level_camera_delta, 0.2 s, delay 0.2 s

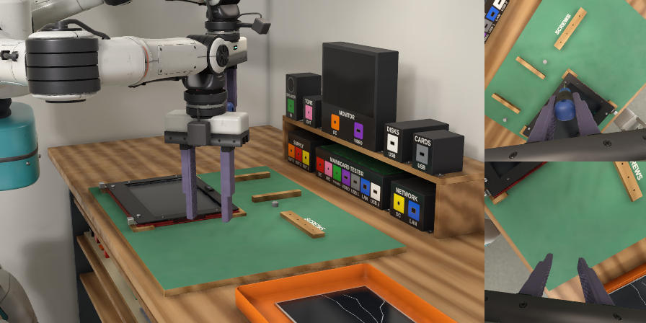R -60 391 1164, 0 100 0, 95 0 -30, 50. L -37 301 1429, 0 100 0, -37 0 -93, 31. Base. Camera 489, 0 25 97, 100 2 0

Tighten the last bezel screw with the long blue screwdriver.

R500500500 L502502503501603501469 B500500500
